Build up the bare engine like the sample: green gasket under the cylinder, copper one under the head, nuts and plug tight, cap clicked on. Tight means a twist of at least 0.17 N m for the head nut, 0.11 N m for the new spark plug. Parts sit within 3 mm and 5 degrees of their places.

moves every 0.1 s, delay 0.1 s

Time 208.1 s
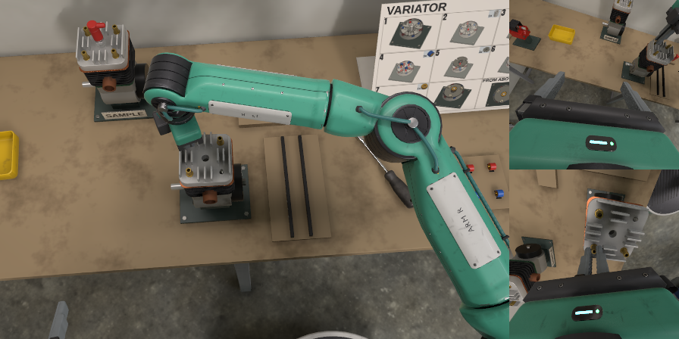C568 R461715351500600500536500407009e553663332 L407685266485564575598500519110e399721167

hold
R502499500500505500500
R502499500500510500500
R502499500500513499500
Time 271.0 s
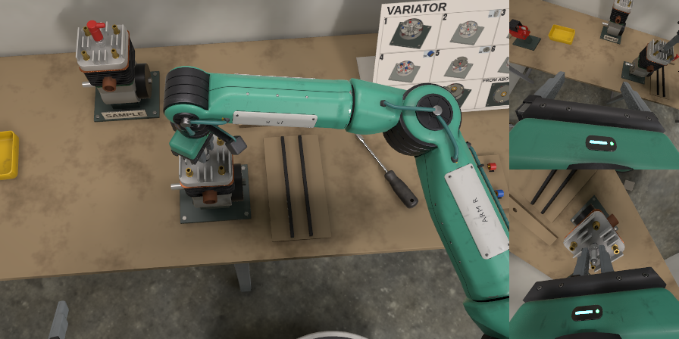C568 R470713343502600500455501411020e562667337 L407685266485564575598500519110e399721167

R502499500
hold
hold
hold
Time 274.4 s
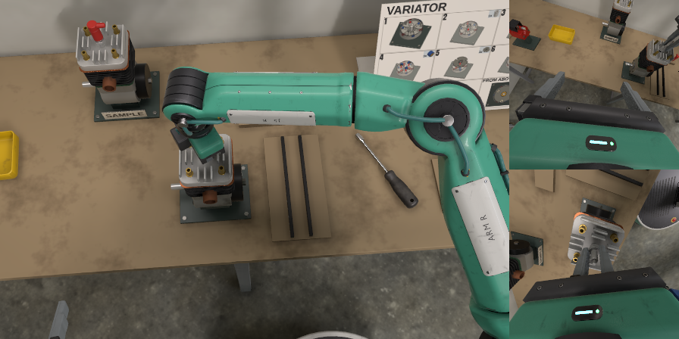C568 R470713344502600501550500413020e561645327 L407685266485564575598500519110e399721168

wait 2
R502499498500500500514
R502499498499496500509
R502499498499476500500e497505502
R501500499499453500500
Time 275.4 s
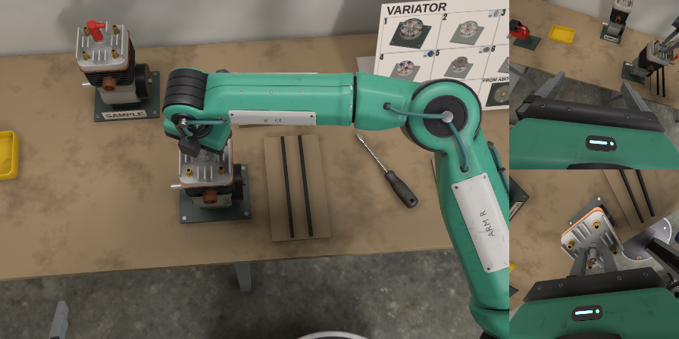C568 R470713343502600500596498473029e562649330 L407685266485564575598500519110e399721168

R501500500499439501500e499512505
R501500500499440501500
R502499499499439500500
R502499499499439500500
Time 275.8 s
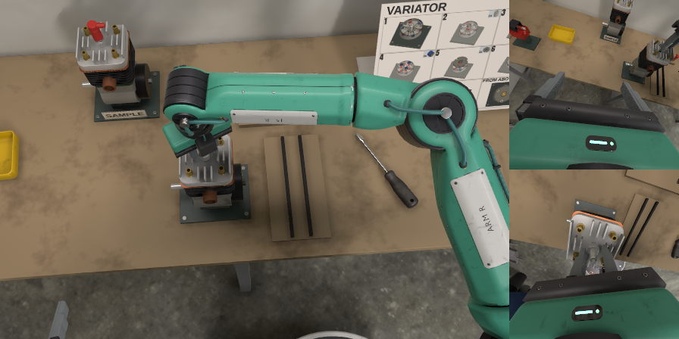C568 R470713343502600500583498556029e562654333 L407685266485564575598500519110e399721168

R502499500499439500500
R502500500499440500500
R501500500499439501500e498509503
R501500500499439501500
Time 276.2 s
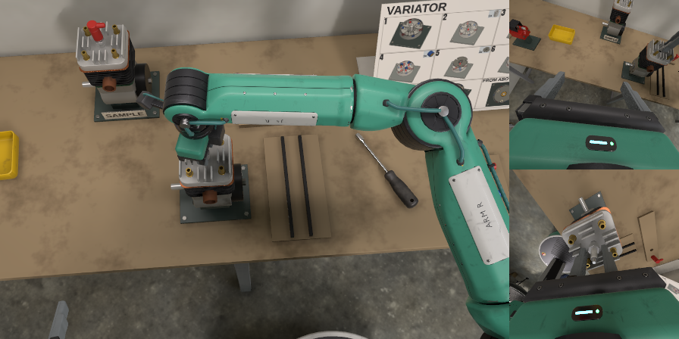C568 R470713343502600500510499599029e562659335 L407685266485564575598500519110e399721168

R502499500499439500500
R502499499499440500500
R502500499499439500500
R502500500499439500500
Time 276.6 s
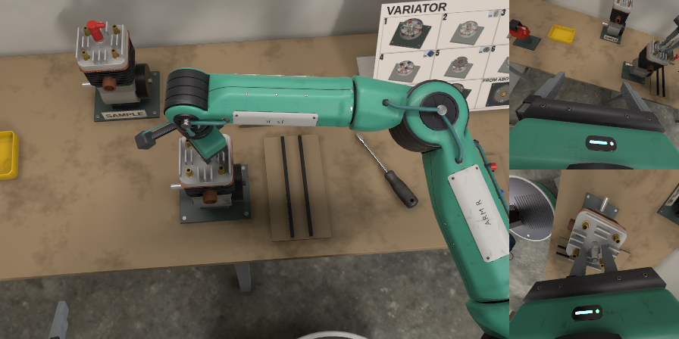C568 R470713343502600500431501572029e562662336 L407685266485564575598500519110e399721167

R502500500499439500500e497507501
R501500499499439500500
R501499499499439500500
R501499499499439500500
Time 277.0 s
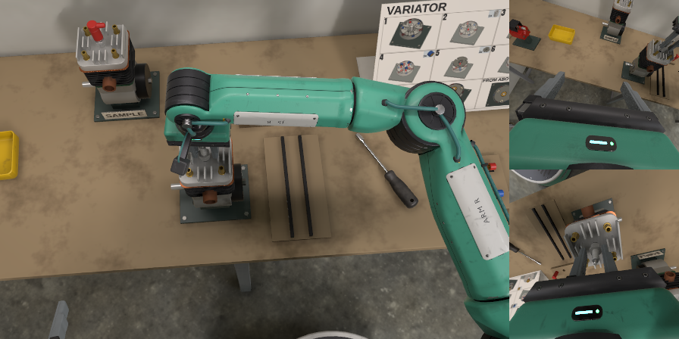C568 R470714343502600501400502493029e563665337 L407685266485564575598500519110e399721167

R502499500499439500500
R502499499499443500471
R502499500499464500500
R502499500500491500500e497499499
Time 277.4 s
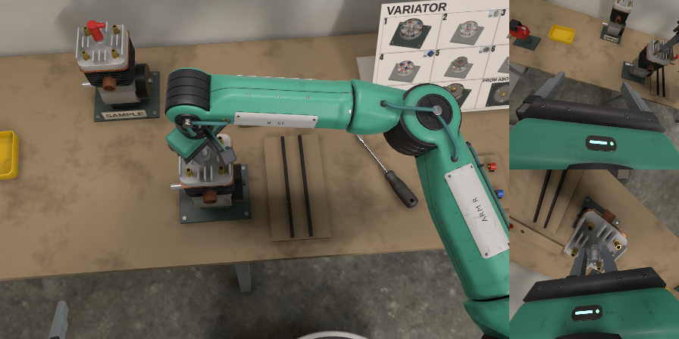C568 R470714343502600500440501420025e562668338 L407685266485564575598500519110e399721167

R502499500501522500500
R502500500501546500500
R502500500501558500500
R503500501501562500500
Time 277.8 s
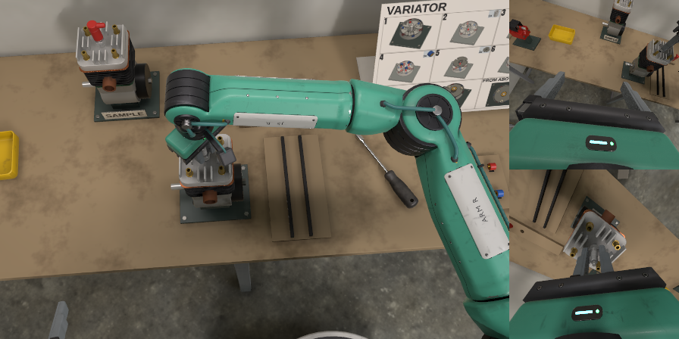C568 R470714343502600500426501433020e562667337 L407685266485564575598500519110e399721167

R503500501501562499500e498493497
R503500501501563499500
R504500501502563499500
R504500501502562499500
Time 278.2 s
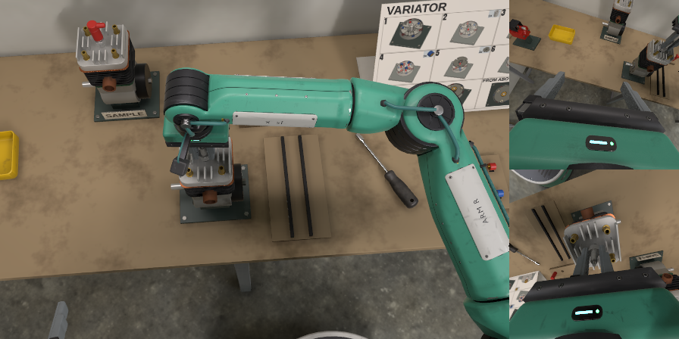C568 R469714343501600499401501513020e562665337 L407685265485564575598500519110e399721167

R504499501501562498500e497490495
R505499501501562499500
R505499500501562498500
R505499500501562498500
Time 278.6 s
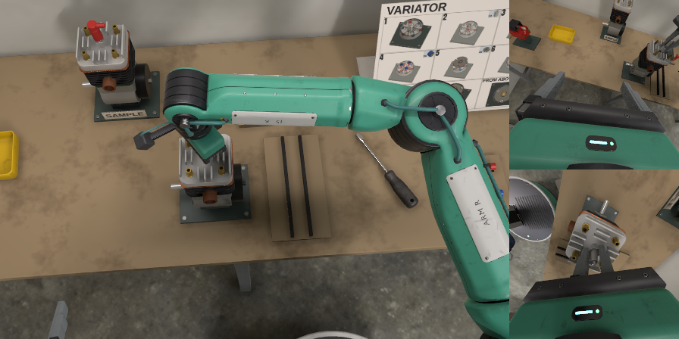C568 R469714343501600500447501585020e563661336 L407685266485564575598500519110e399721168

R506499500501563498500
R506499499501562499500
R506499499501562498500
R506499498501563498500e496489494
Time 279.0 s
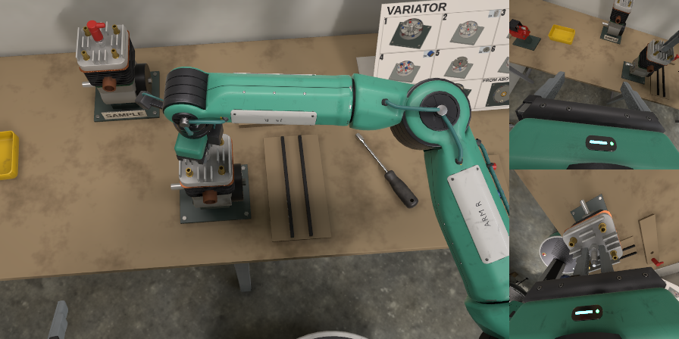C568 R469714344501600500530500595020e563658335 L407685266485564575598500519110e399721168

R505499498501562498500e495488493
R505499498501562498500e495489493
R505499497500561498500e495491493
R505499497500562499500e495490493
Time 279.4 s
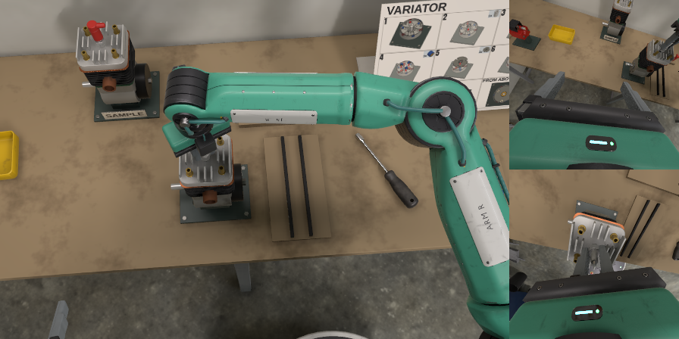C568 R469714344501600500593499538020e562653333 L407685266485564575598500519110e399721167

R504499497500562498500
R504500497500562498500
R503500497501562499500
R503500497500557499500
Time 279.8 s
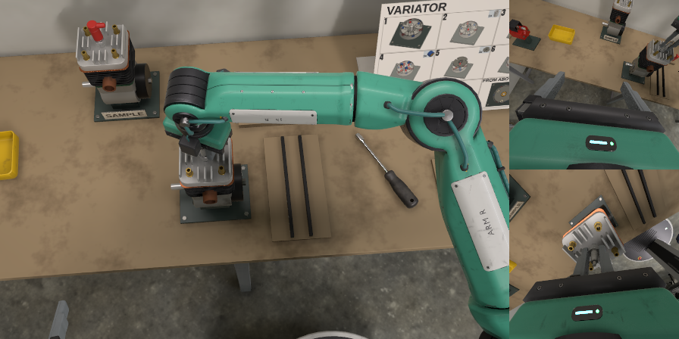C568 R470714344501600500588499453020e562648330 L407685266485564575598500519110e399721168

R503499497500538499500
hold
hold
hold
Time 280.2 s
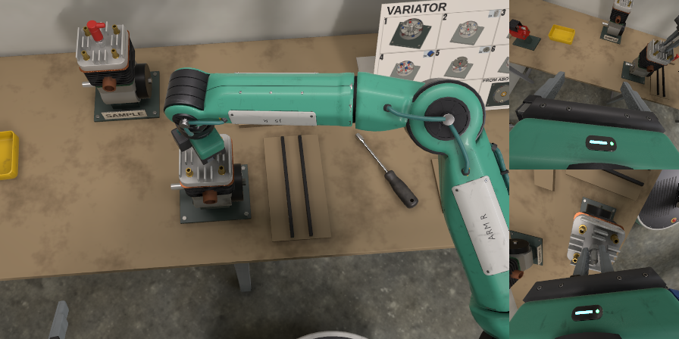C568 R470714344501600500551500414020e561645328 L407685266485564575598500519110e399721168

R502499499500500500500
hold
hold
hold
R502499500
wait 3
R502499499500501500514
R502499498500497499509
R501499498499477499500
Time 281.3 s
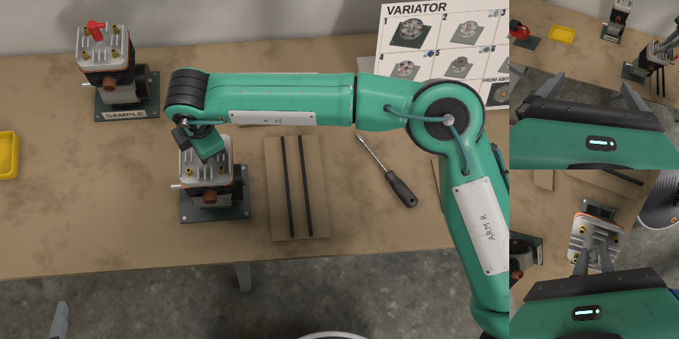C568 R470714344501600500551500414032e561645328 L407685266485564575598500519110e399721168

R501500498499454500500
R502500500499442500500
R502499500499439500500
R502499500499439501500
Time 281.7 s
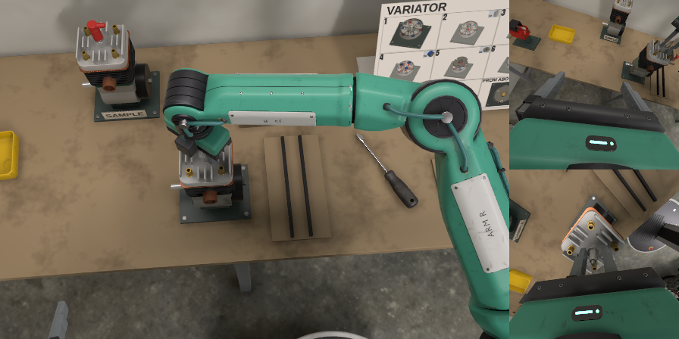C568 R470714343502600500588498452029e561649330 L407685266485564575598500519110e399721168

R502499500499439501500
R502499500499439500500e498511504
R501499499499439500500
R501499499499439500500
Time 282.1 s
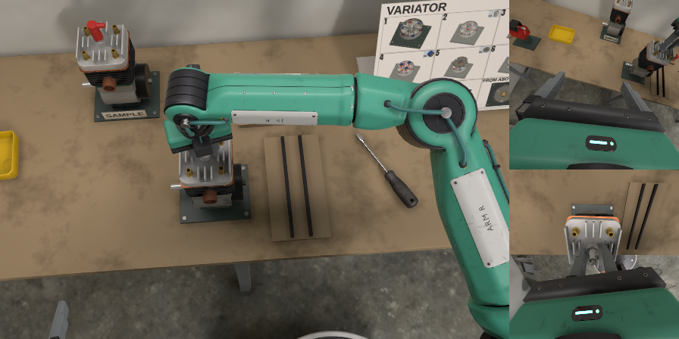C568 R470714343502600500593498536029e562654333 L407685266485564575598500519110e399721168

R502500500499439501500
R502500500499439501500
R502499500499439500500e498509502
R501499500499439500500
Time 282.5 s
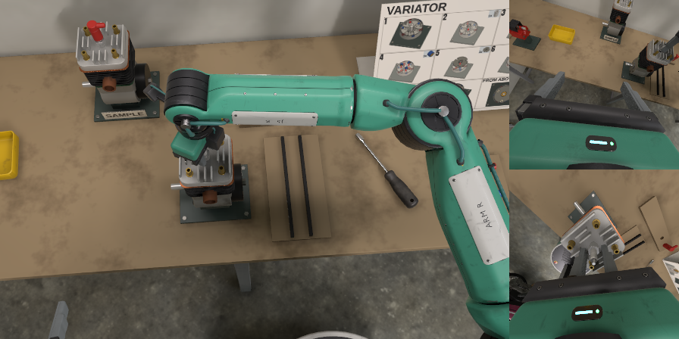C568 R470714343502600500532499595029e563659335 L407685266485564575598500519110e399721168

R501499499499439500500
R502499500499439500500
R502499500499439500500
R502499500498439500500e498507501
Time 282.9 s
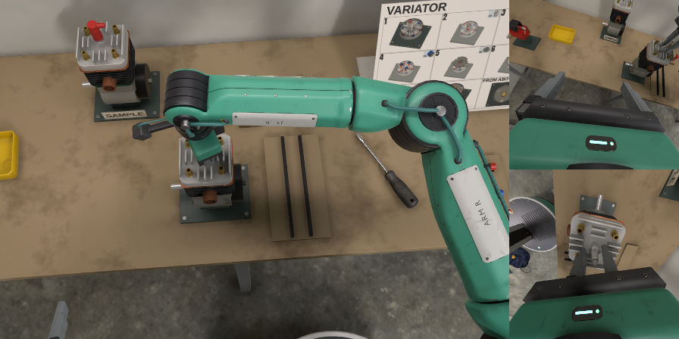C568 R470714343502600501448501585029e562662336 L407685266485564575598500519110e399721168

R502500499498440500500
R501499499499439501500
R501499499499439501500
R502499499499439500500
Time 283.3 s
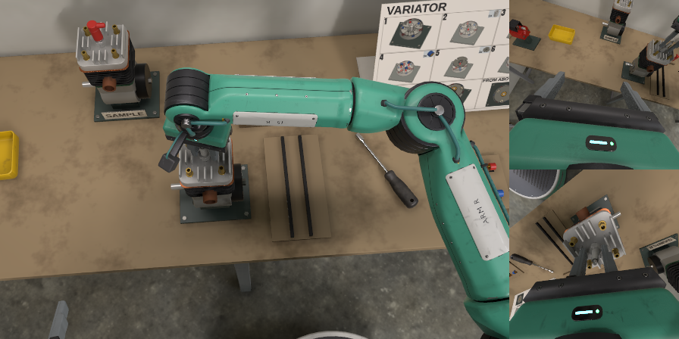C568 R470714343502600500401502515029e562665337 L407685266485564575598500519110e399721168

R502500500499439500500
R501500500499439500500
R501499500499443500471e497505500
R501499499500463500500
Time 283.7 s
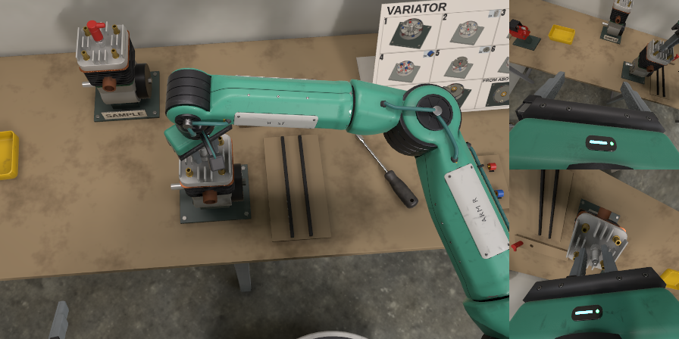C568 R470714343502600500425501434029e562668338 L407685266485564575598500519110e399721168

R502499499500490500500
R503499500500522500500
R503499500501546500500
R503499500501559499500
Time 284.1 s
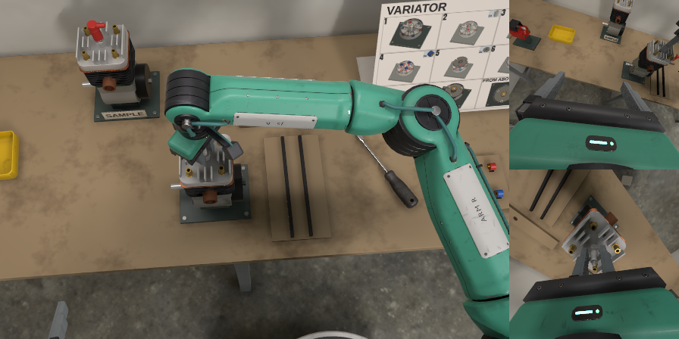C568 R470714343501600500440501420022e562669338 L407685266485564575598500519110e399721167

R503499500501562499500e498491496
R503499500501563499500
R503499500502562499500
R504499501501562499500
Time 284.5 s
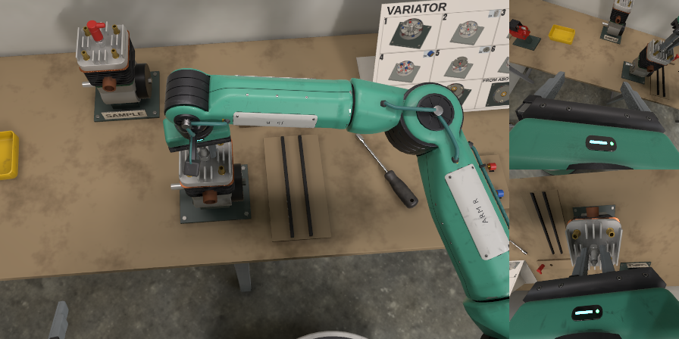C568 R469714343501600500400501492022e562666337 L407685266485564575598500519110e399721168

R504499501501562499500
R504499500501563499500
R504499500501563499500
R505499500501562499500
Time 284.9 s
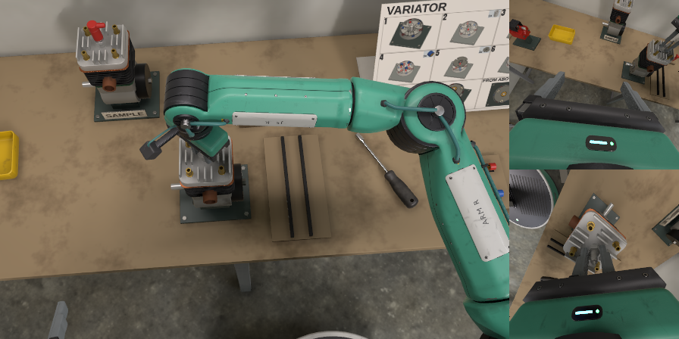C568 R469714343501600500430501571022e562663336 L407685266485564575598500519110e399721168

R505499500501561499500e497490496
R505499500501563498500e497489495
R505499499501562498500e496490495
R505499499501562499500e496491495
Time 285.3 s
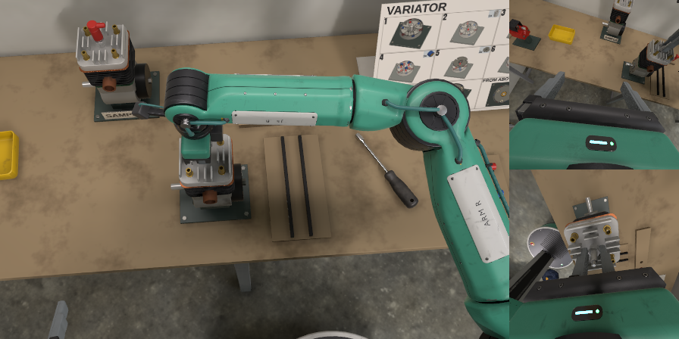C568 R469714343501600500498500600022e563659335 L407685266485564575598500519110e399721168

R505499499501562499500
R504499499501562499500
R503499500501562499500
R503499500501562499500
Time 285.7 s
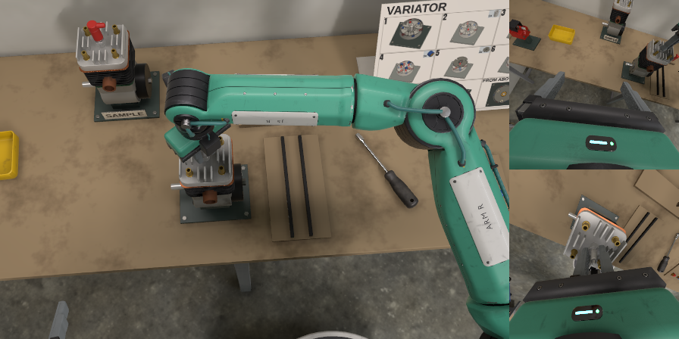C568 R470714343501600500576499565020e563656333 L407685266485564575598500519110e399721168

R503499500501563499500
R503499500501562499500e494487492
R504499500501562498500
R504499500501562498500
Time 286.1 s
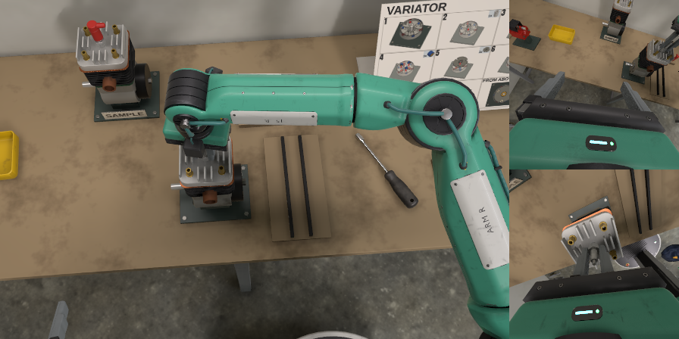C568 R469714343501600499596499474020e562651331 L407685266485564575598500519110e399721168

R504499500501558498500
R504499500501538499500
R504499499500516499500
R504499499500504499500
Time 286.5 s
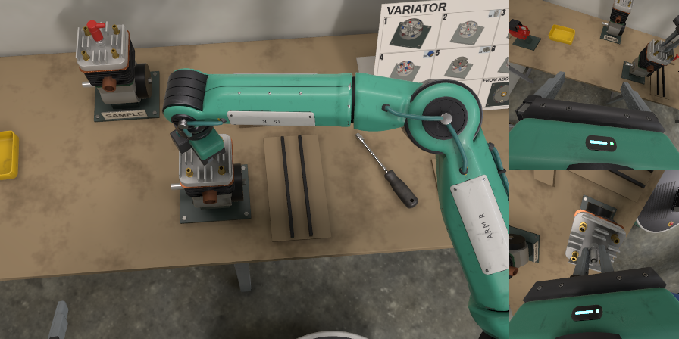C568 R469714343501600500556499417020e561647329 L407685266485564575598500519110e399721168

hold
hold
R502499499500500500500
hold
hold
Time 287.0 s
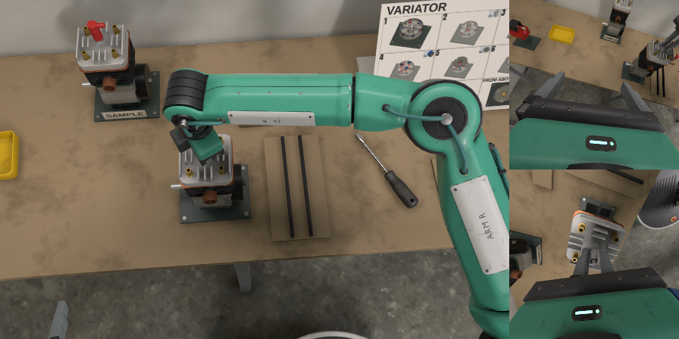C568 R469714343501600500551500414020e561646329 L407685266485564575598500519110e399721168

hold
R502499499500500500500
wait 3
R502499499500501500514
R503499499500501500509
R504499499500498499500
